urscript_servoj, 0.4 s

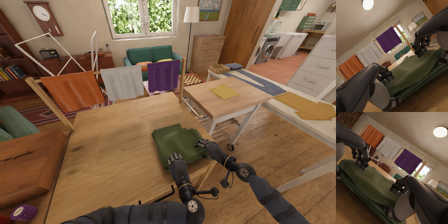R joints -13 42 -13 115 81 -19 -46, 462 -178 856, 46 41 -79, 62 48 62, 41, tips 16 21 123, 21 78 125, 4 77 125, -13 77 122, -28 79 109. L joints 17 3 -83 102 -59 -102 83, 395 -52 855, 60 13 -79, -76 -22 -61, 48, tips 15 -15 124, 21 -78 125, 4 -77 125, -12 -77 122, -28 -79 110. Torso joints 718. Base. Head 0 41. Camera 134 0 1437, 75 0 -66, 0 -100 0
servoj([-0.2304, 0.7276, -0.2253, 1.9993, 1.4187, -0.3346, -0.8034]) # right
rq_move(146) # right
set_thumb([0.016, 0.021, 0.123]) # right
set_index([0.021, 0.078, 0.125]) # right
set_middle([0.004, 0.077, 0.125]) # right
set_ring([-0.013, 0.077, 0.122]) # right
set_little([-0.028, 0.079, 0.109]) # right
servoj([0.2924, 0.0487, -1.4432, 1.7870, -1.0362, -1.7872, 1.4524]) # left
rq_move(128) # left
set_thumb([0.015, -0.015, 0.124]) # left
set_index([0.021, -0.078, 0.125]) # left
set_middle([0.004, -0.077, 0.125]) # left
set_ring([-0.012, -0.077, 0.122]) # left
set_little([-0.028, -0.079, 0.110]) # left
set_torso([0.718])
set_base([0.000, 0.000, 0.0000])
set_head([0.0000, 0.7221])

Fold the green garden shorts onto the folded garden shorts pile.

servoj([-0.2326, 0.7296, -0.2238, 2.0003, 1.3991, -0.3394, -0.7873]) # right
rq_move(109) # right
set_thumb([0.015, 0.007, 0.125]) # right
set_middle([0.004, 0.078, 0.125]) # right
set_ring([-0.012, 0.077, 0.122]) # right
set_little([-0.028, 0.080, 0.109]) # right
servoj([0.2840, 0.0462, -1.4342, 1.7923, -1.0350, -1.7826, 1.4450]) # left
rq_move(134) # left
set_thumb([0.015, -0.017, 0.125]) # left
set_index([0.021, -0.077, 0.126]) # left
set_little([-0.028, -0.079, 0.109]) # left
set_base([0.000, 0.000, -0.0001])
